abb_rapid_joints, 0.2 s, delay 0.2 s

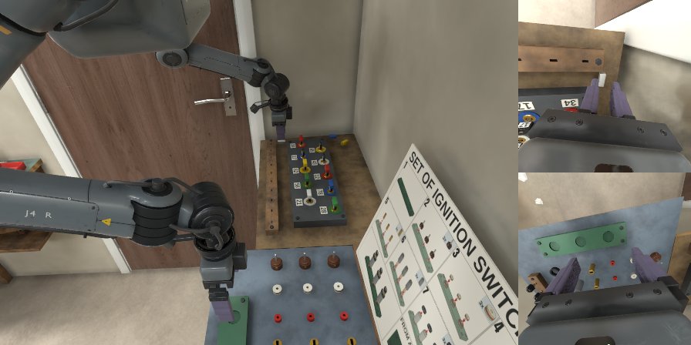R joints -58 16 -7 128 -6 -69 22, 90 -236 108, 0 0 -100, 0 100 0, 94. L joints -31 24 17 92 -36 -58 22, 211 492 21, 2 19 -98, 11 98 19, 23. Torso joints 681. Base. Camera 211 -603 652, -8 80 -59, 99 2 -10
T_ROB_R: MoveAbsJ [-57.7,15.6,-7.3,127.8,-5.5,-68.7,22.2], vmax, fine, tool0;
T_ROB_R: g_MoveTo 94.0;
T_ROB_L: MoveAbsJ [-31.0,23.9,17.0,91.8,-35.9,-58.4,22.5], vmax, fine, tool0;
T_ROB_L: g_MoveTo 23.3;
Set_torso [680.7];
Set_base [0.0,0.0,0.0];

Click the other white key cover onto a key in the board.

T_ROB_L: MoveAbsJ [-29.2,25.0,12.8,86.6,-30.6,-55.1,20.2], vmax, fine, tool0;
Set_base [-0.2,0.0,0.0];
